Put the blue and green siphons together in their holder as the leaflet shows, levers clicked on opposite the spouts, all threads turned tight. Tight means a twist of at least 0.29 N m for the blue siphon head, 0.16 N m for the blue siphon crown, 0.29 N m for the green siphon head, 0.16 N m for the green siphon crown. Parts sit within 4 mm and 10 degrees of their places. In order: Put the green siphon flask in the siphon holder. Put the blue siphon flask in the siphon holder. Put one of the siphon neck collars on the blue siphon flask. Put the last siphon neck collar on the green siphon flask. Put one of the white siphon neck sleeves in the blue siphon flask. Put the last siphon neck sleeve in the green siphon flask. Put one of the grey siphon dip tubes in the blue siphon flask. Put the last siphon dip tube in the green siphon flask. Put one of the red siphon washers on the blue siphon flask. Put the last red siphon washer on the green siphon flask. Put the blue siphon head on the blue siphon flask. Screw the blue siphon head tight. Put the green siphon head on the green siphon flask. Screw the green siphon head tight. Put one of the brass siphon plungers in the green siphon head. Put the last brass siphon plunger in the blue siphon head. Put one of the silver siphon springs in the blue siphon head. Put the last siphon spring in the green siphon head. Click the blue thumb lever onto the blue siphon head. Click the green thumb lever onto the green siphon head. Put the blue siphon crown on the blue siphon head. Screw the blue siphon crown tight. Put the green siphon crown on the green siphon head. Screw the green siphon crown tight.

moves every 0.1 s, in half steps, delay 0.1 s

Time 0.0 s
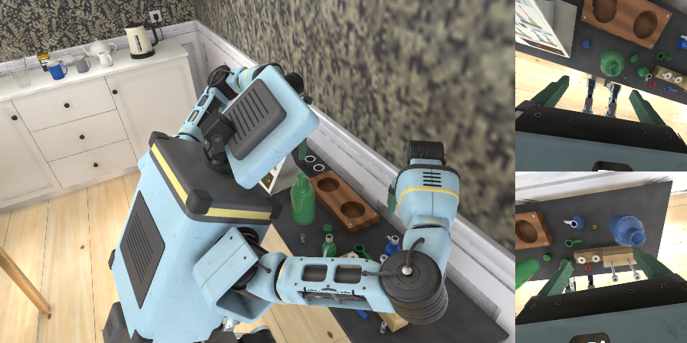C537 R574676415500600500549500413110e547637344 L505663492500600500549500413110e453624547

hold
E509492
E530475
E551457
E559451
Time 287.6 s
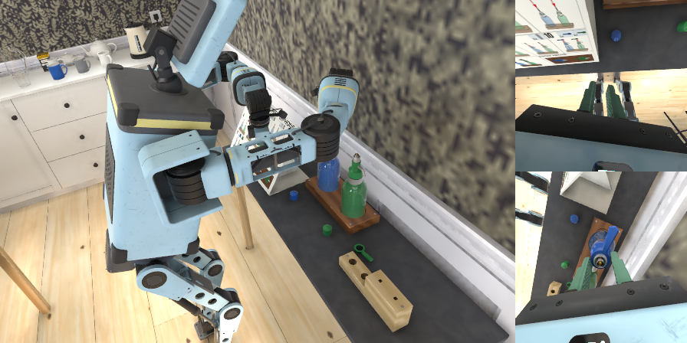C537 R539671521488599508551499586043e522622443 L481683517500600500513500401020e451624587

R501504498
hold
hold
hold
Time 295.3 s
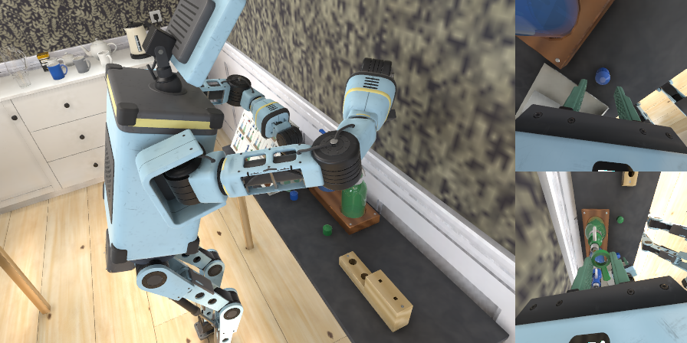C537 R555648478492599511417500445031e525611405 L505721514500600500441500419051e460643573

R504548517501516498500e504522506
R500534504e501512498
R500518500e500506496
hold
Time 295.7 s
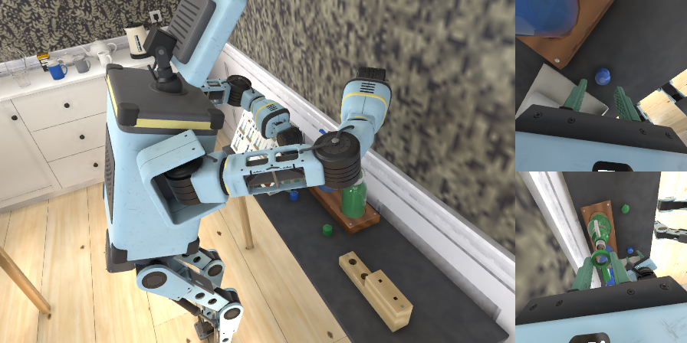C537 R555657484495599512409500459031e526614407 L505721514500600500441500419051e460643573

R500506500
hold
hold
hold
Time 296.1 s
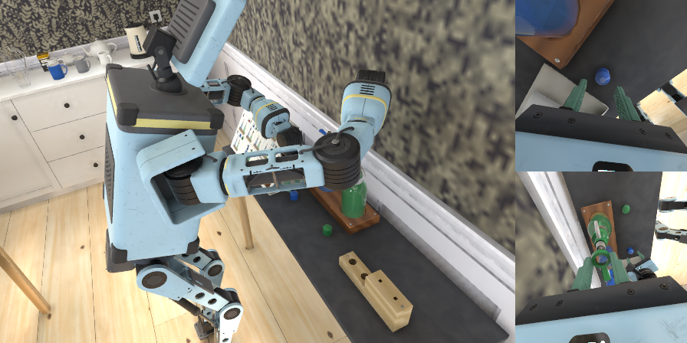C537 R555658484495599512409500459031e526615407 L505721514500600500441500419051e460644573

hold
R500514500 L502514496
R499528502 L503528493
R499538502 L503542493
R499540502500502500500 L503546497
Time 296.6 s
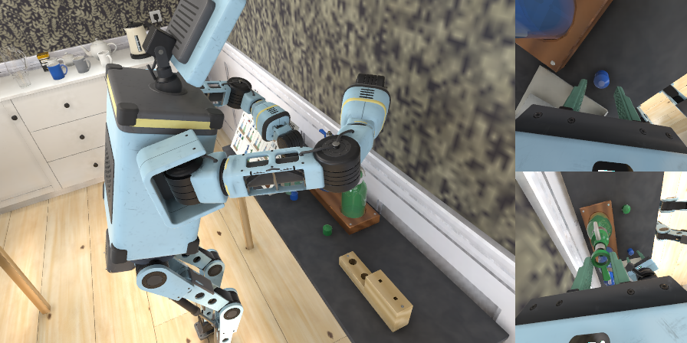C537 R555662484495599512409500459031e526616407 L505725513500600500441500419051e460645571

R499536502 L500542500e500516489
R499528502 L500528500
R500526500 L501514498
R500528500 L500508500500500500460
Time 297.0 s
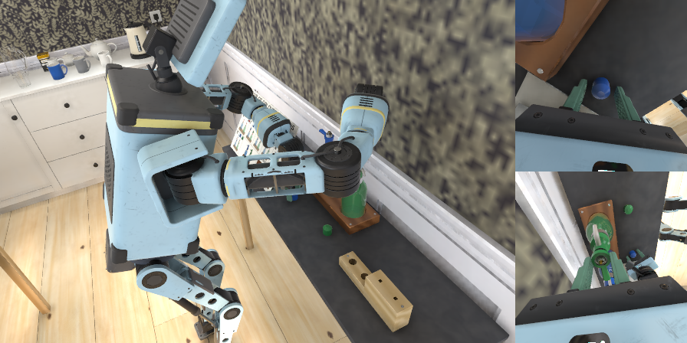C537 R555669484495599512409500460031e526620407 L506732513500600500441500419051e460649569

R500522500 L500502500500500500460
R501522498 L500502500500500500460
R501524498 L500502500500500500463
hold
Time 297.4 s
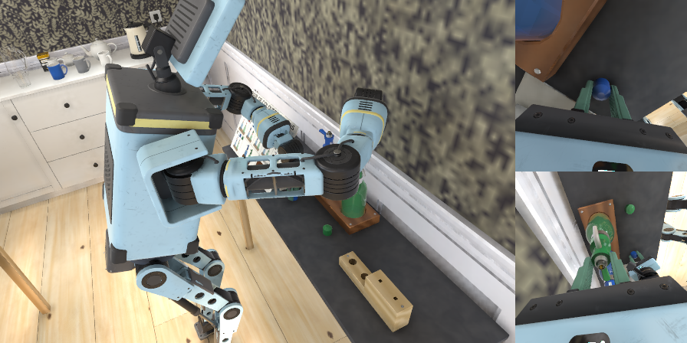C537 R555671484495599513409501459031e526622406 L506733513500600500441500419030e460650568

R501512498
R501502498
R501498498
R501494498
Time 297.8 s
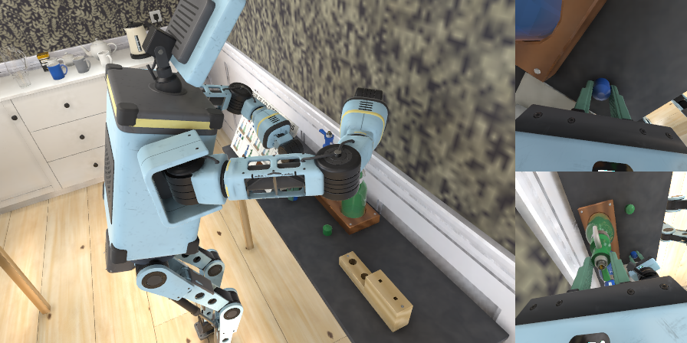C537 R555671484495599513409501459031e526622406 L506733513500600500441500419029e460650568

hold
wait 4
R498496499
R498498499499500502517
hold
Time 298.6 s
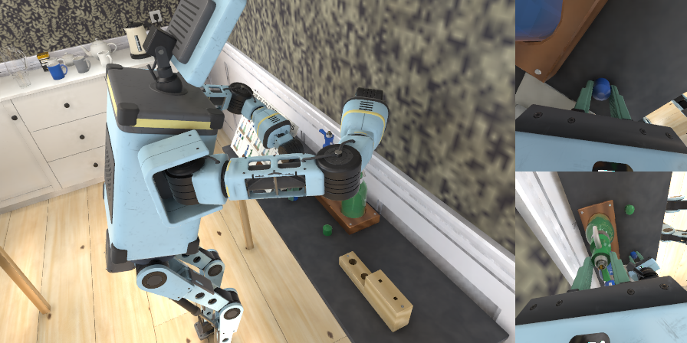C537 R555671484495599513409500459031e526622406 L506733513500600500441500419029e460650569

hold
R500504500
R500504500500500500500
hold
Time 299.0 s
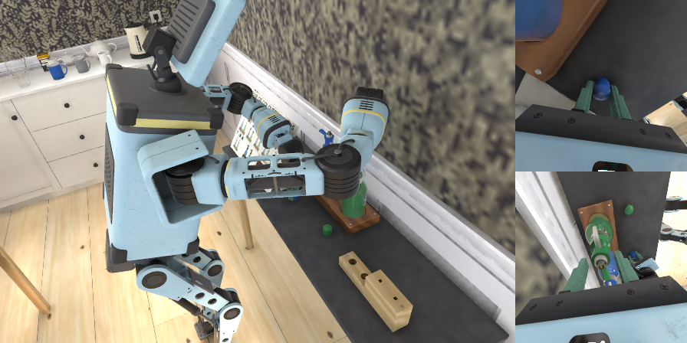C537 R555671484494599513409500459048e526622407 L506733513500600500441500419029e460650568

hold
R500486500 L500488500
R500468500500498500500e499478502 L500468500
R498438499500492500500 L500436500
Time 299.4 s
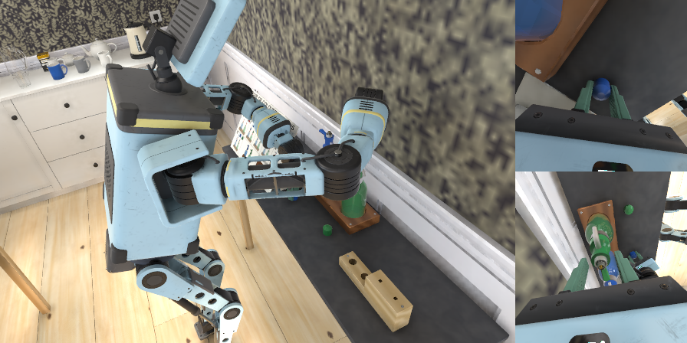C537 R555670484494599513409500459048e526621407 L506732513500600500441500419029e460649569

R492422492498482499500 L500412500
R476438476496468498500 L500398500500496500500
R459470458493454497500 L502396501499486502500e504442517
R448510444493440495500 L504402500499460502500e506446511
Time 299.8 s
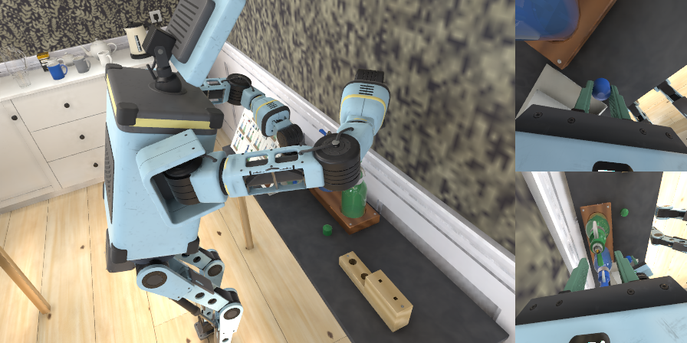C537 R553657482494599510415500447048e526615406 L506715513501600500442500419029e460641573

R442544439494432493500 L508414501500434500500e504458506
R446572444494430493500 L511426500500420500500e504468502
R456582452494430493500 L514426502500416500500e505466498
R469588467494438493500 L518432504500414500500e506468496
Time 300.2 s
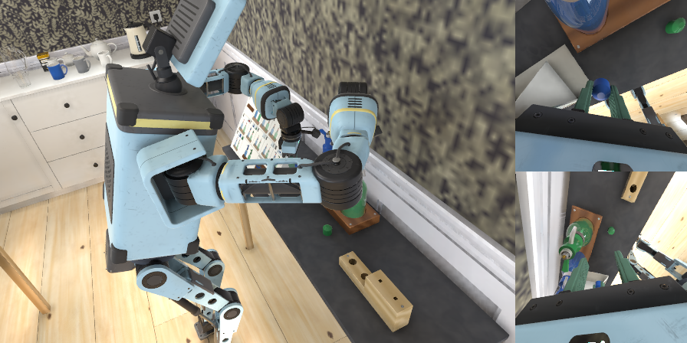C537 R541664470496600503449501414048e524618393 L507696513500600500480500402029e461631575

R482578481496450494500 L520432504500414500500e505468493
R492556492499470497500 L524434506500414500500e506466492
R497536497500488500500 L527436508500414500500
R501518498500498500500 L530440507500416500500
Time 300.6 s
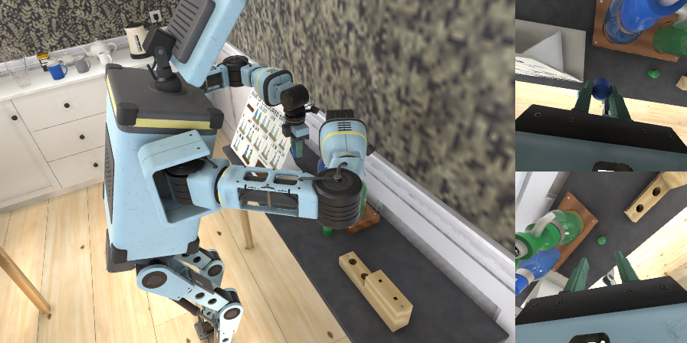C537 R537680465500600500484500401048e522624388 L512681514500600500543500410029e462623574

L534436506501414498500
L536438507503414499500e510462478
R500500500500500500500 L538442508500416500500e507462479
L540444509500416500500
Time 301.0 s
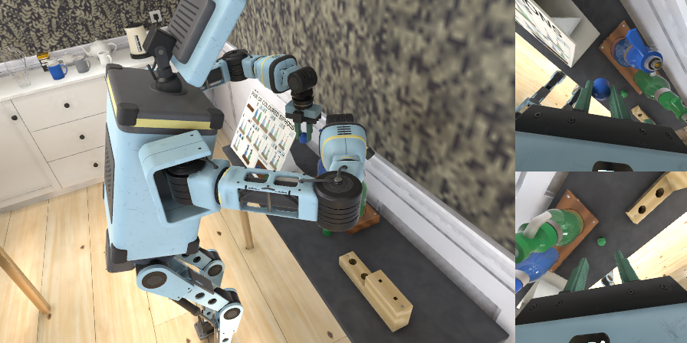C537 R537682464500600500485500401048e522626388 L518667516499600500588501453029e464617570

L543446510501414498500
L546448509501414498500
L548448510501416498500
L548460510501424498500e512470457
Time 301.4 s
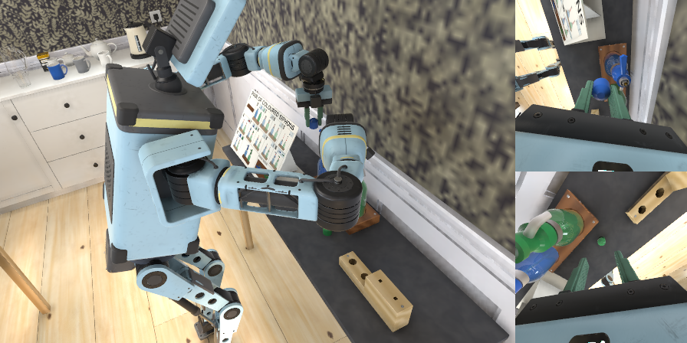C537 R537682464500600500485500401048e522626388 L528656518499600499599501515029e467610564

L548476510501434498500
L539506511501448498500
L525536507501464498500
L514542504501482498500
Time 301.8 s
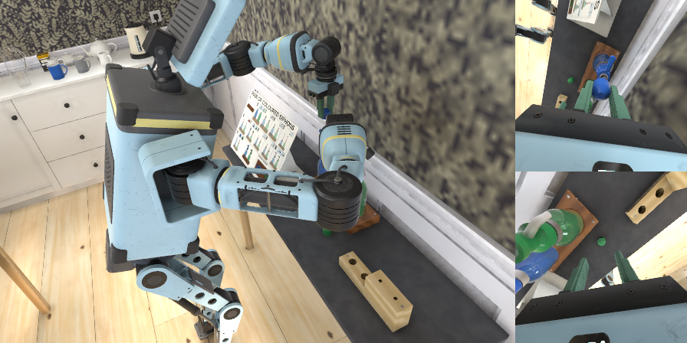C537 R537682464500600500485500401048e522625388 L537651520499600499580501560029e469607555

L505530502
L500518500
L500508500
L500504500
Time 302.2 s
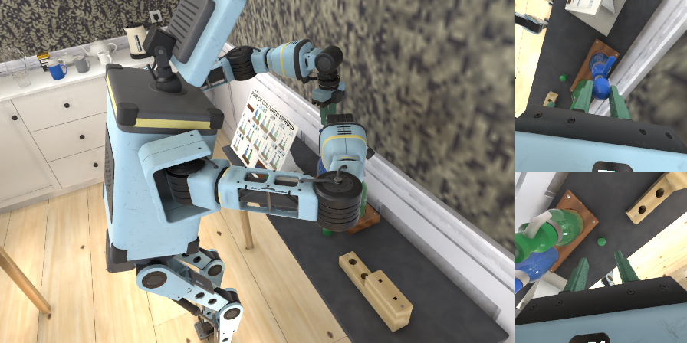C537 R537682464500600500485500401048e522625388 L539658521500600499575500566029e470611555

hold
hold
hold
hold
R494504513499498497500 L502512496
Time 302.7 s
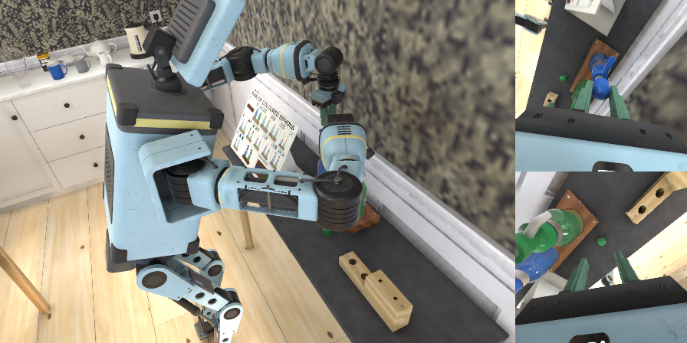C537 R537682464500600500485500401048e522625388 L539658521500600499575500566029e470611555

R492508529498496490500 L503524493
R488516552497488472500 L503536493
R486518571495482452540e517494566 L503536493
R485520583497476437540e517496586 L501530494
